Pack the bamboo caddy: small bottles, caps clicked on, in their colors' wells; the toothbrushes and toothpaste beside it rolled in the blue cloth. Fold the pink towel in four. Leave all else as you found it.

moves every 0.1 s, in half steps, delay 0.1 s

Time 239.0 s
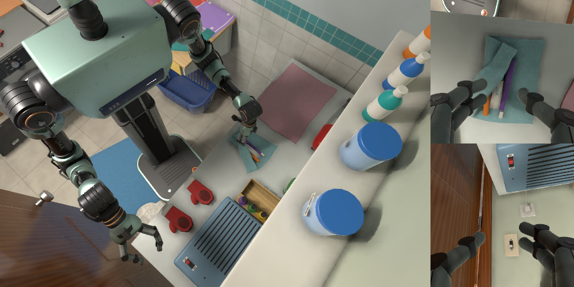C568 R450705243549564441577500564045t500468645i512531646m488530646e372715318 L538769364505600496562500578040t500529646i512472646m488472647e489711432

L511490449495518493500
L511492449495516493500
L509494458497512495500
L506496468498510496500
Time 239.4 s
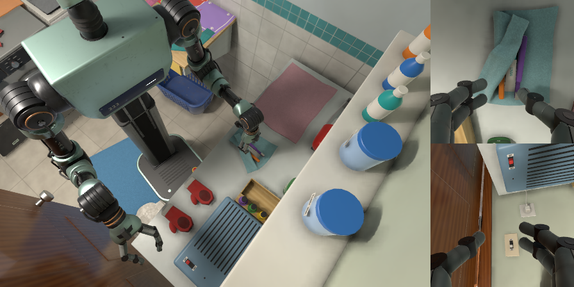C568 R450705243549564441577500564045t500468645i512531646m488530646e372715318 L541768353509599492572499570040t500529646i512472646m488472647e488714422

L503498484
L500498494
hold
hold
L502502488502508501500t500499500
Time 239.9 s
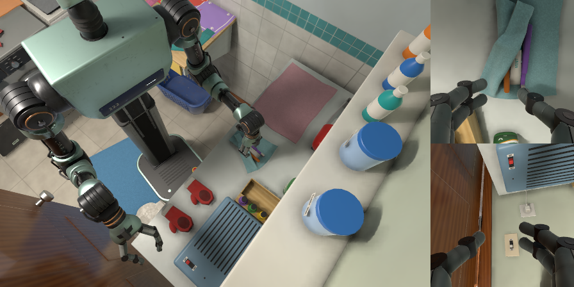C568 R450705243549564441577500564045t500468645i512531646m488530646e372715318 L542767349510599491574498567040t500529646i512472646m488472647e487715417

L505510475503518503500
L507524464506526505500t500496499i500503500m500503500
L509538458509532505500t500498500
L510552457510534506500t500495498i500504499m500504499
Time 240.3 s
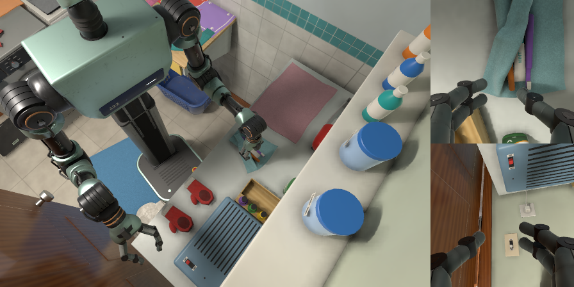C568 R450705243549564441577500564045t500468645i512531646m488530646e372715318 L543770345507599493581498558039t500528646i512472646m488472647e488715410

L511562462509532508500t500500501i500501500m500501500
L509556474506524505500t500501500
L506544487505516504500t500502501
L501524496
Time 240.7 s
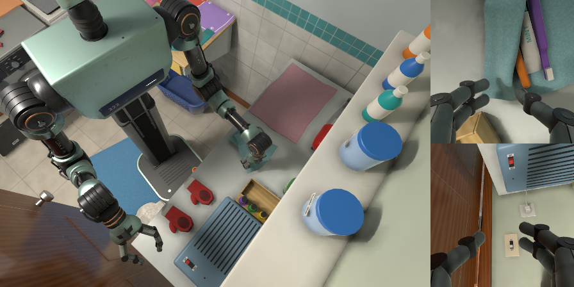C568 R450705242549564441577500564045t500468645i512531646m488530646e372715318 L545783337501600499592500538034t500526645i512475646m488475646e492714397

L499506502500502500500
hold
hold
hold
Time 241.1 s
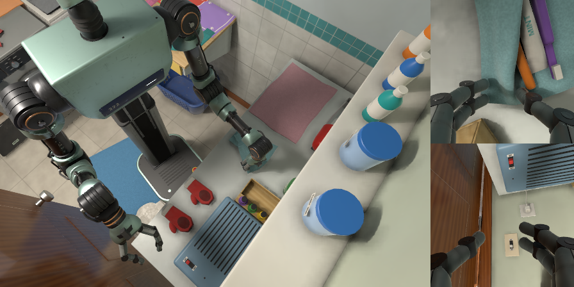C568 R450705243549564441577500564045t500468645i512531646m488530646e372715318 L546786336500600500594500535035t500527646i512474646m488475646e493713395

hold
L502498501
hold
L502498501
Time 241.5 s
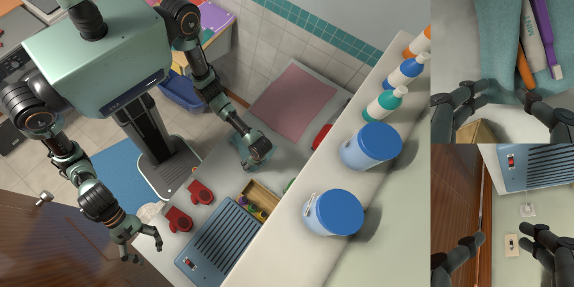C568 R450705243549564441577500564045t500468645i512531646m488530646e372715318 L546786336500600500594500535035t500527646i512474646m488475646e494713395

hold
hold
hold
hold
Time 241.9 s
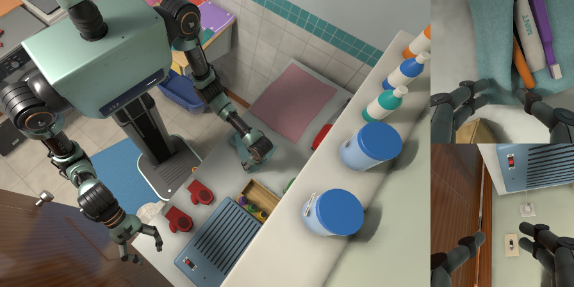C568 R450705243549564441577500564045t500468645i512531646m488530646e372715318 L546786336500600500594500535035t500527646i512474646m488475646e494713395

L497502500
L497506500
L497508500
L496508502
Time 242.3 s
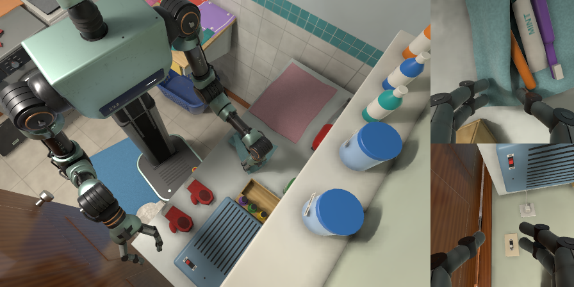C568 R450705243549564441577500564045t500468645i512531646m488530646e372715318 L546787336500600500594500535035t500527646i512474646m488475646e494713394

L496508502
L497506503
L499498502
hold
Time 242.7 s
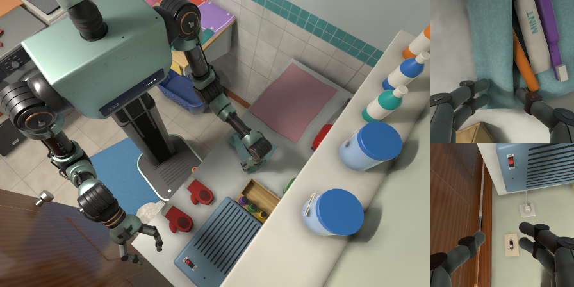C568 R450705243549564441577500564045t500468645i512531646m488530646e372715318 L546788336500600500594500535035t500527646i512475646m488475646e494713394

hold
hold
hold
Lt500499500m500499501
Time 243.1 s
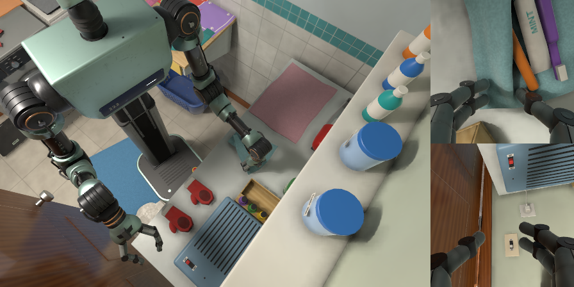C568 R450705243549564441577500564045t500468645i512531646m488530646e372715318 L546788336500600500594500535035t500527646i512475646m488475646e494713394

Li500499501
L500500503
L500502503t500498500i500501501m500501500
Lt500496499i500503499m500504499
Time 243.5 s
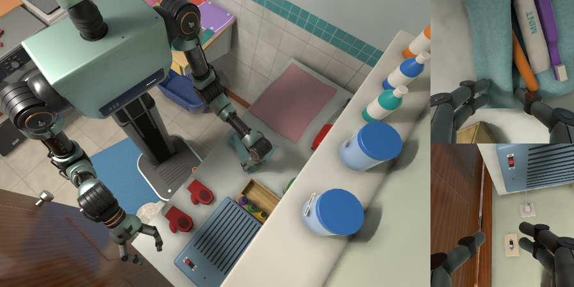C568 R450705243549564441577500564045t500468645i512531646m488530646e372715318 L546788336500600500594500535034t500526646i512474647m488475647e494713394

L500504503t500490497i500508498m500509498
Lt500482494i500514496m500515496
L502502504t500479491i500517494m500517494
L502502504t500485494i500513496m500513496
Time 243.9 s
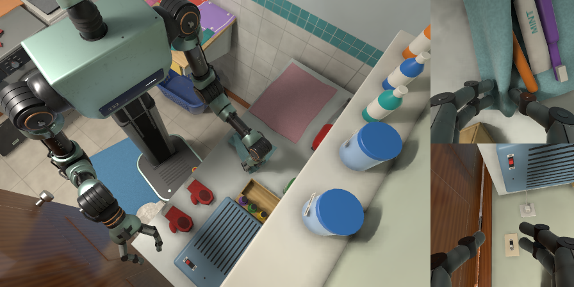C568 R450705243549564441577500564045t500468645i512531646m488530646e372715318 L546789336500600500594500535013t500514642i512483644m488484644e494713394

L500502503t500495499i500506499m500506499
Lt500502503i500500502m500500502
L499502502t500504503i500498502m500499502
Lt500504503i500497502m500498502
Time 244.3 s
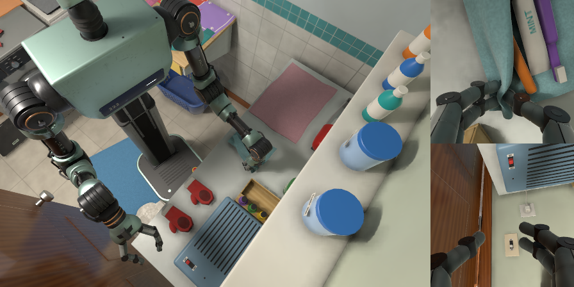C568 R450705243549564441577500564045t500468645i512531646m488530646e372715318 L546789336500600500594500535002t500509641i512489644m488490644e494713394

Lt500504503i500497502
L499504502t500504503i500496502m500497502
hold
Lt500504502m500496502
L500504503t500505502i500496502m500495502
Lt500506502i500495502m500494502
Lt500504502i500498502m500497502
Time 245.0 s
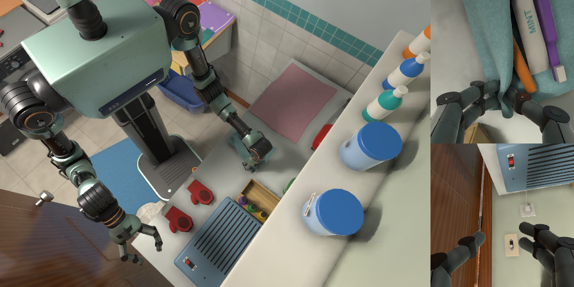C568 R450705243549564441577500564045t500468645i512531646m488530646e372715318 L546789336500600499594500535006t500512644i512488645m488489645e494713394

L500506503i500498502m500497502
L500504503t500501501i500498501m500498501
L500504503t500498500i500501500m500501500
Lt500495498i500503499m500503499
L500504503t500490496i500507498m500507498
Lt500486494i500511496m500511496
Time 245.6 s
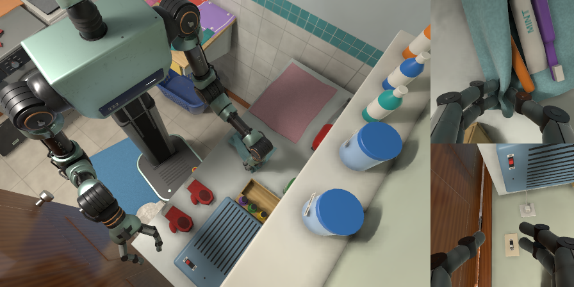C568 R450705243549564441577500564045t500468645i512531646m488530646e372715318 L547789336500600500594500535007t500512644i512487645m488488645e495713394

L502502504t500482491i500515494m500515494
L502502504t500482491i500515494m500515494
L502504504t500482490
Lm500515493
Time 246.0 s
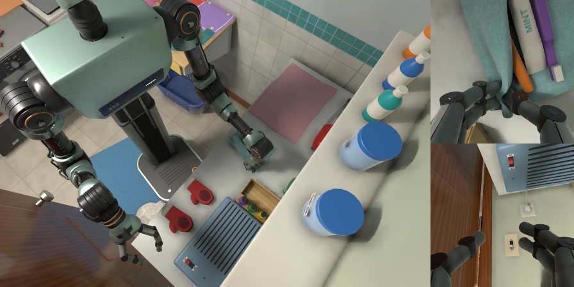C568 R450705243549564441577500564045t500468645i512531646m488530646e372715318 L547789336500600500594500535000t500507643i512491644m488491644e495713394

L502502504
hold
L500504503i500515493
hold
hold
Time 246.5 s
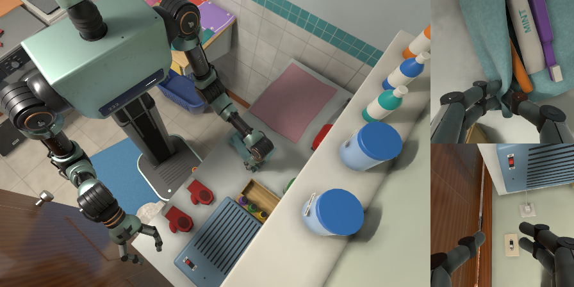C568 R450705243549564441577500564045t500468645i512531646m488530646e372715318 L548789336500600500594500535000t500507643i512491644m488491644e495713394

L503488505500496500500
L509470508502492501500
L514466512502488501500
L517468514501484498500
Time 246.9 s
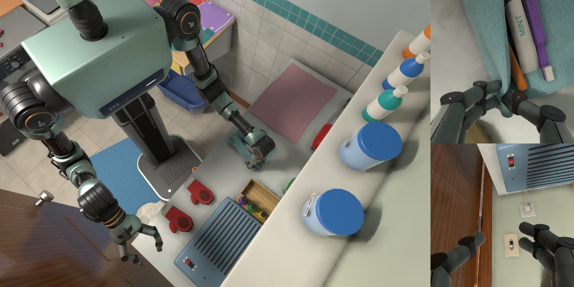C568 R450705243549564441577500564045t500468645i512531646m488530646e372715318 L549785337500600500592500539000t500507643i512492644m488491644e496713395

L519476518501480498500
L519482518500476500500
L522488521500476500500t500482490
L525492521500476500500
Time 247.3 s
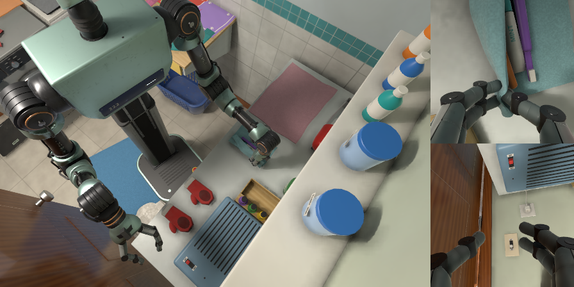C568 R450705243549564441577500564045t500468645i512531646m488530646e372715318 L553781341500600501585500553000t500507643i512492644m488491644e499712398

L523498522500476500500
L523502522500478500500
L520504522500480500500
L517506517498482499500
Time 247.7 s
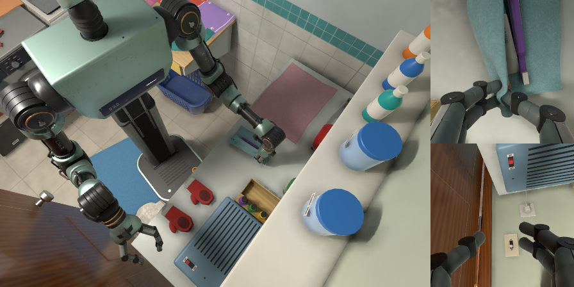C568 R450705243549564441577500564045t500468645i512531646m488530646e372715318 L559781345500600501575500566000t500507643i512492644m488491644e503711401

L514506514498486499500
L511506512500490500500
L505502507500494500500
hold
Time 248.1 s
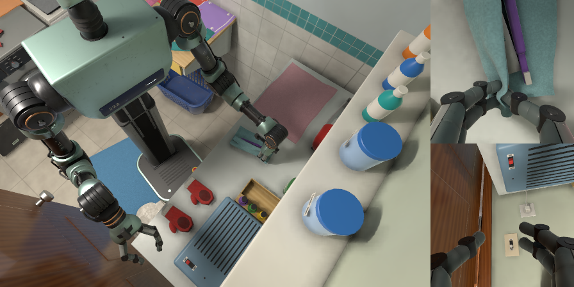C568 R450705243549564441577500564045t500468645i512531646m488530646e372715318 L561783348500600500568500573000t500507643i512492644m488491644e505710402

hold
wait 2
L496498502
hold
hold
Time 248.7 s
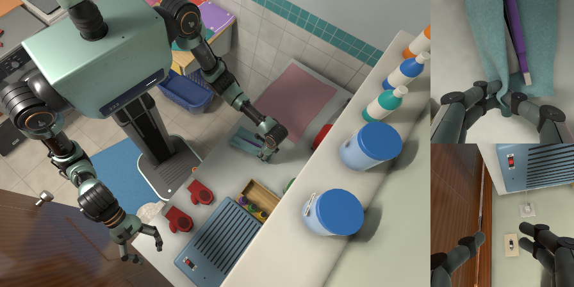C568 R450705243549564441577500564045t500468645i512531646m488530646e372715318 L561783348500600500568500573000t500507643i512492644m488491644e505710403

L497498500
hold
hold
hold
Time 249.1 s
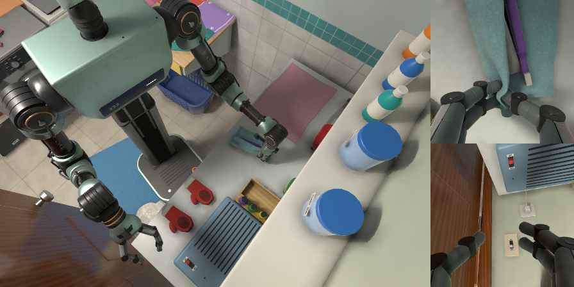C568 R450705243549564441577500564045t500468645i512531646m488530646e372715318 L561783348500600500568500573000t500507643i512492644m488491644e505710403

L496504499
L494508495i500514494
L494506495t500489494i500508496m500510496
L497502497t500501500i500499500m500500499
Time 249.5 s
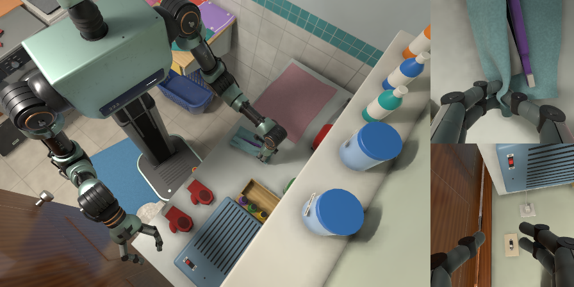C568 R450705243549564441577500564045t500468645i512531646m488530646e372715318 L560784347500600500568500573000t500507643i512492644m488491644e505710402

Lt500518503i500484502m500485502
L499496502t500511503i500491502m500492502
L499494502t500519503i500483502m500483502
L499494502t500513501i500487501m500488501
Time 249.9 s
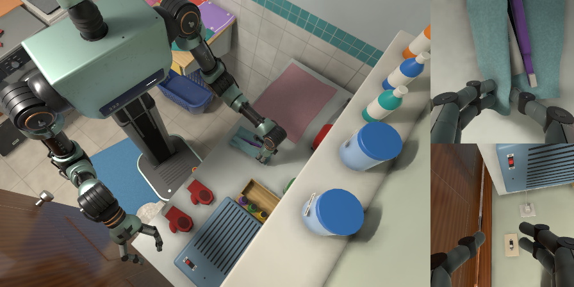C568 R450705243549564441577500564045t500468645i512531646m488530646e372715318 L560784347500600500568500573019t500518645i512482646m488482646e504710401

Lt500510500i500491500m500491500
hold
Lt500501500
hold
L499496502t500501500i500498500m500498500
L499488502501498498500
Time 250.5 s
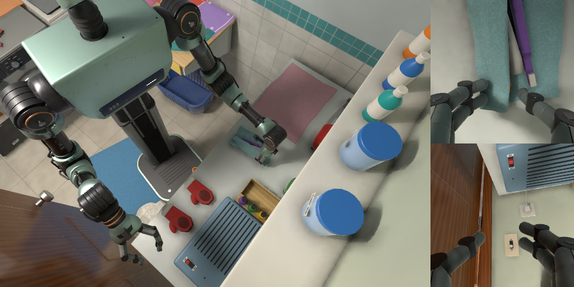C568 R450705243549564441577500564045t500468645i512531646m488530646e372715318 L560783347500600500568500573040t500530646i512472646m488472647e504710402

L497480503501496498500t500504500i500496500m500496500
L496472502503496497500t500504500i500496500m500496500
L496470502504494495500m500496500
L493474502505494497500t500505500i500495500m500494500
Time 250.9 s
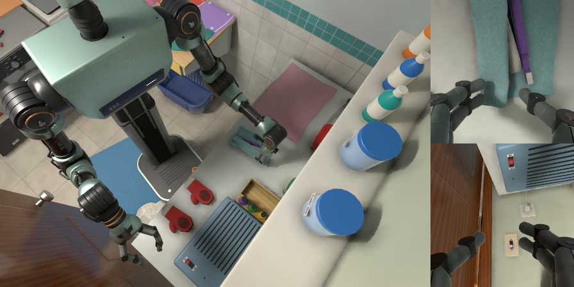C568 R450705243549564441577500564045t500468645i512531646m488530646e372715318 L560780347502600501566498575046t500532646i512469646m488469647e504711402

L493482505507492495500m500496500
L489488507506490492500t500507500i500493500m500493500
L484490510506490492500t500503500i500496500m500497500
L480492512506490492500t500507500i500492500m500493500
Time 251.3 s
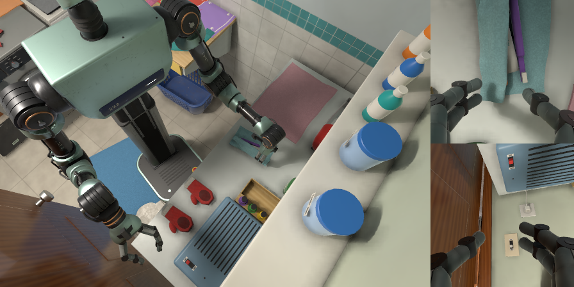C568 R450705243549564441577500564045t500468645i512531646m488530646e372715318 L559776348505600506561492579056t500537646i512464646m488464647e501712402

L474494515509490492500t500503500i500496500m500496500
L469494518509490492500t500508500i500492500m500492500
L465496520508490491500t500504500i500497500m500496500
L466498521508490491500t500508500i500493500m500493500
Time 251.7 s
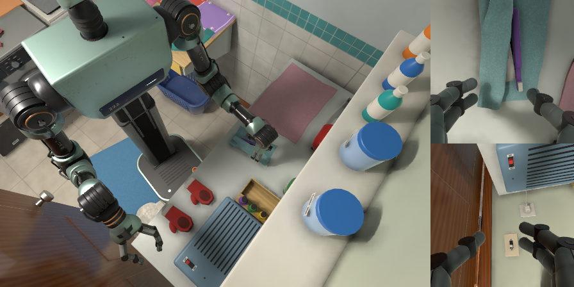C568 R450705243549564441577500564045t500468645i512531646m488530646e372715318 L554775351510599512555484582067t500543646i512458646m488458647e495714403

L468498520506492492500t500504500i500496500m500496500
L475498518504494495500t500505500i500494500m500494500
L480498515504496498500
L491498508
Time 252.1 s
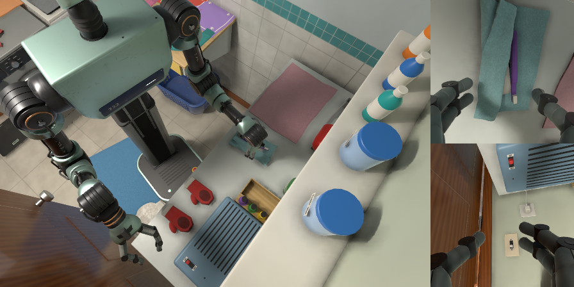C568 R450705243549564441577500564045t500468645i512531646m488530646e372715318 L548774355515597517549478585080t500549646i512452647m488452647e488715405

L496498502501498498500m500499500
hold
hold
L501504498500502500500
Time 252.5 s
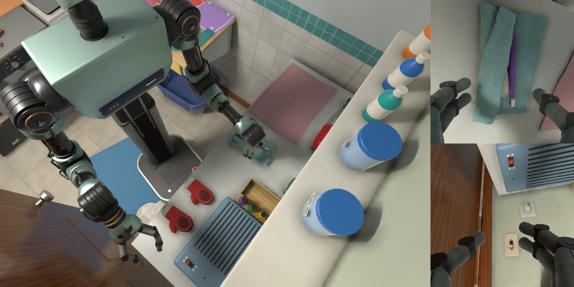C568 R450705243549564441577500564045t500468645i512531646m488530646e372715318 L547774356516597519547476585084t500551646i512450647m488450647e486716405

L507512495
L509516492500502500500
L511518491499504502500
L509522492
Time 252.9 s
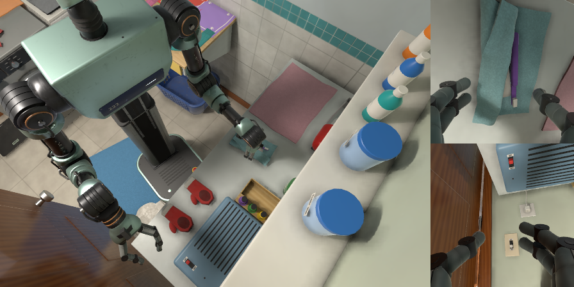C568 R450705243549564441577500564045t500468645i512531646m488530646e372715318 L548777354516597519548476584084t500551646i512450647m488450647e487715404

L508524496500504500500
L504528501
L503528505500502500500
L507520511
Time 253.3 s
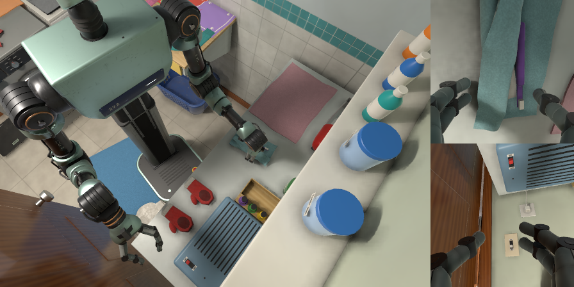C568 R450705243549564441577500564045t500468645i512531646m488530646e372715318 L550782353515597519551476583084t500551646i512450647m488450647e489715402

L511510515
L515502520
L516496524
L512486520499500502500
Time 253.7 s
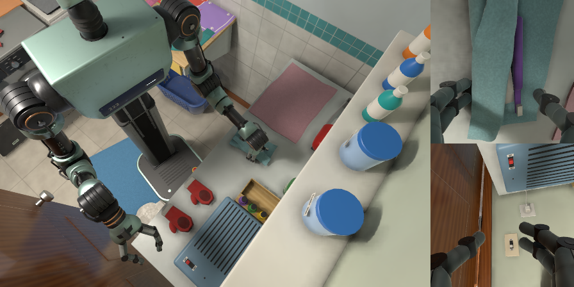C568 R450705243549564441577500564045t500468645i512531646m488530646e372715318 L552785356515597518551476583084t500551646i512450647m488450647e491715404

L508476515
L505472512496500502500
L507472514493500505500
L509474518493500505500
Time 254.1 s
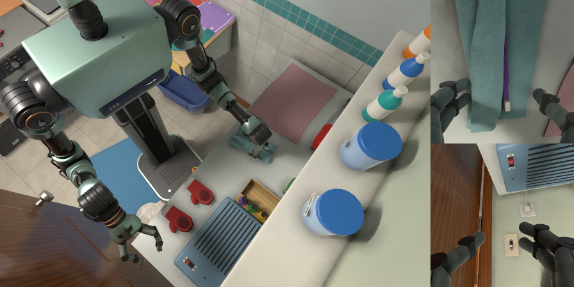C568 R450705243549564441577500564045t500468645i512531646m488530646e372715318 L554781359514598517551478583084t500551646i512449647m488450647e493714408

L510478522492500506500
L511488525492500506500
L515494526492500506500
L514498527494500508500
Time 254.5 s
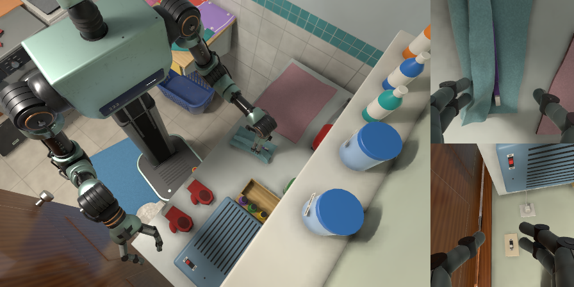C568 R450705243549564441577500564045t500468645i512531646m488530646e372715318 L557777363510599511552485584084t500551646i512449647m488450647e498712416

L514500527494500508500
L514502527493500505500
L514502527493500505500
L511504527493500505500
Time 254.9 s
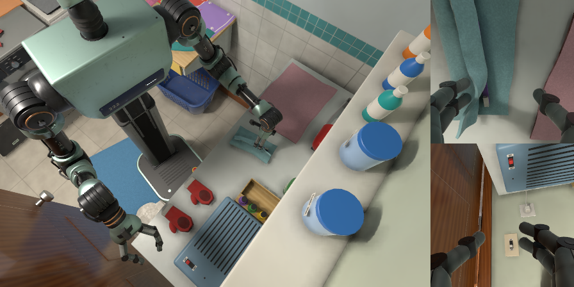C568 R450705243549564441577500564045t500468645i512531646m488530646e372715318 L560778369505600507553492585084t500551646i512449647m488450647e503709423

L511508527493500505500
L511510527495500503500
L511510525495500503500
L508510525495500503500
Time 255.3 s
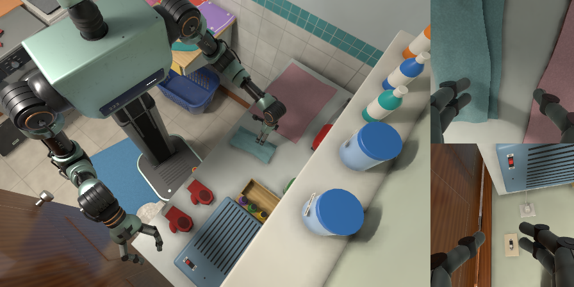C568 R450705243549564441577500564045t500468645i512531646m488530646e372715318 L563780374502600502553497585084t500551646i512449647m488450647e507706429

L508508525
L506506524
L506504521500500500500
L503502518
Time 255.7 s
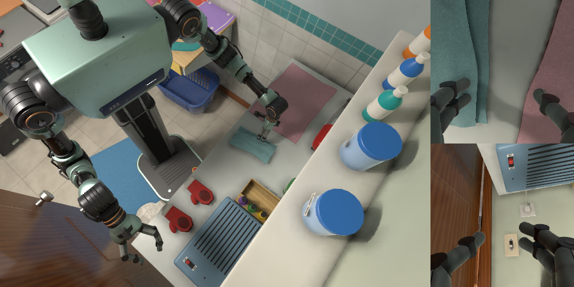C568 R450705243549564441577500564045t500468645i512531646m488530646e372715318 L565782379500600500553500585084t500551646i512449647m488450647e509704433

L503500513
hold
hold
L499498502
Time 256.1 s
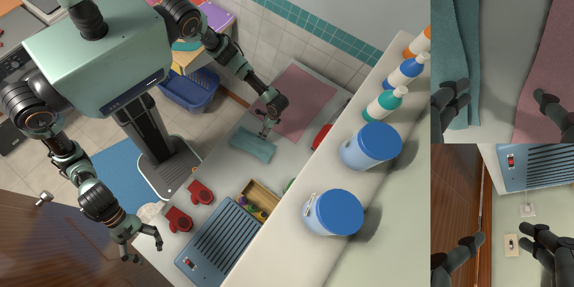C568 R450705243549564441577500564045t500468645i512531646m488530646e372715318 L566783382500600500553500585084t500551646i512449647m488450647e510703434

hold
L497498500
L493496496499500502500
L488492490497500503500
L484488484495500503500
L483488480495500503500
